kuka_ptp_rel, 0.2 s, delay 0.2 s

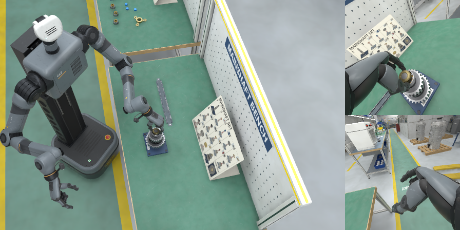R joints -12 40 18 124 20 -74 94, 515 -502 317, 62 25 -74, 29 -95 -8, 48, tips 17 2 124, 28 90 125, 6 44 75, -13 40 66. L joints 30 23 -42 97 6 -81 72, 621 77 179, 5 -14 -99, -95 -33 0, 22, tips 17 -21 123, 26 -74 125, 6 -43 74, -13 -40 66. Torso joints 774. Base. Camera 1061 -663 1922, -21 44 -87, 85 52 6

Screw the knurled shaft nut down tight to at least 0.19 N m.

R: PTP_REL {A1 -0.03, A2 -0.01, A3 0.01, A4 0.08, A5 -0.02, A6 -0.03, A7 0.02}
R: GRIP(48.4)
L: PTP_REL {A1 -0.05, A2 0.03, A3 0.03, A4 0.08, A5 -0.01, A6 -0.01, A7 -0.01}
L: GRIP(0.6)
L: SET_thumb({thumb_x 3.8, thumb_y -24.2, thumb_z -11.0})
L: SET_index({index_x -2.1, index_y 23.0, index_z -11.1})
L: SET_middle({middle_x 0.0, middle_y 0.0, middle_z -2.0})
L: SET_ring({ring_x 0.1, ring_y 0.1, ring_z -2.7})
